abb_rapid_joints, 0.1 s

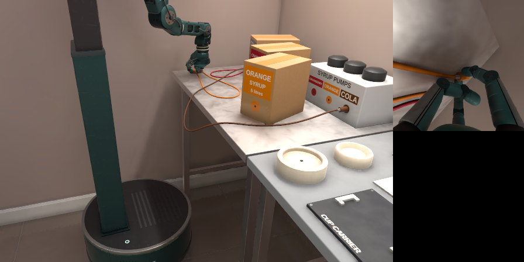R joints -29 14 66 -2 -81 -64, 396 268 829, -4 62 -79, -5 79 62, 25, tips 0 30 106, 14 8 151, -14 8 151. Torso joints 821. Base. Camera -136 -1219 1290, 30 84 -45, 94 -34 0
MoveAbsJ [-29.4,14.1,66.1,-1.7,-81.1,-63.7], vmax, fine, tool0;
g_MoveTo 24.9;
Set_thumb [0.0,29.8,106.3];
Set_index [14.0,8.1,150.7];
Set_middle [-14.1,8.1,150.7];
Set_torso [821.4];
Set_base [0.0,0.0,0.0];

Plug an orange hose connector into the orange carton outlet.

MoveAbsJ [-29.2,13.3,70.8,-1.7,-85.0,-64.0], vmax, fine, tool0;
g_MoveTo 9.9;
Set_thumb [0.0,29.7,106.4];
Set_index [-5.4,-3.0,138.7];
Set_middle [5.4,-3.1,138.7];
Set_base [0.1,0.0,0.0];
